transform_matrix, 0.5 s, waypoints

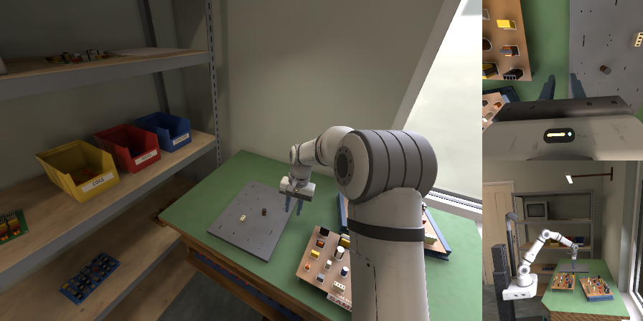R 586 156 96, -8 0 -100, 14 99 -2, 30. Base. Camera 9 176 659, 81 25 -54, 30 -96 0
matrix: -0.986 0.143 -0.083 0.586 0.144 0.990 -0.004 0.156 0.081 -0.016 -0.997 0.096; gripper: 0.030
base: 0.000 0.000 0.000

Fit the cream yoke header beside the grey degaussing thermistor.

matrix: -0.978 0.208 -0.003 0.556 0.208 0.978 -0.005 0.329 0.002 -0.005 -1.000 0.066
